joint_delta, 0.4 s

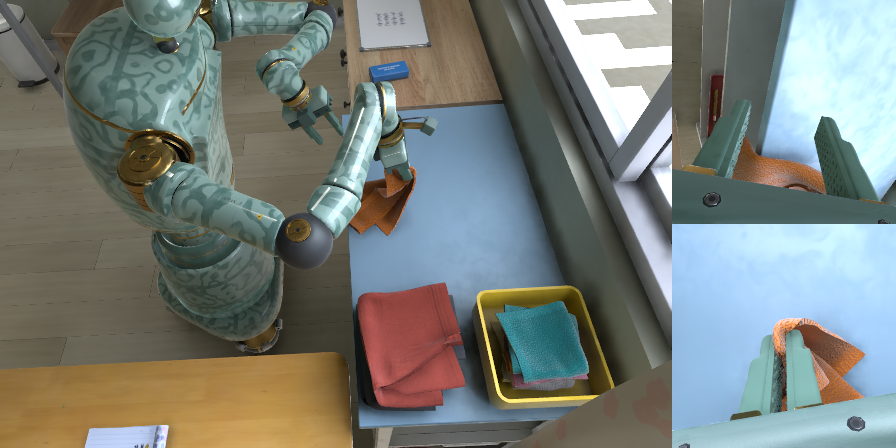R joints 105 35 -80 103 110 -113 -77, 590 -148 921, 34 -2 -94, 0 -100 2, 6. L joints 92 17 -81 133 108 -138 68, 424 24 877, 47 -7 -88, 88 0 47, 50. Torso joints 193. Base. Camera 464 -781 1695, -3 55 -83, 100 -3 -6

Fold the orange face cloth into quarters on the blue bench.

R488484513452471512455498 L404459488491329517456500 B500500500
